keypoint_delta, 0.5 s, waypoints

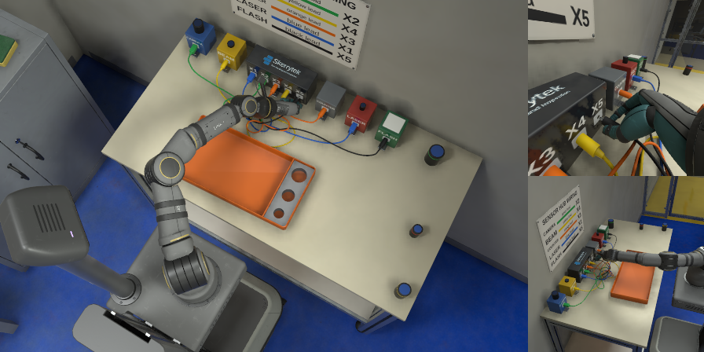R 42 1575 811, 25 77 59, 92 0 -39, 3, tips 14 28 105, 13 51 105, 6 38 52. Base. Camera 1619, -3 94 34, 100 3 0

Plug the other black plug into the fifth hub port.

R502500506504499498496499502t501510497i502489497m500499501 B500499500
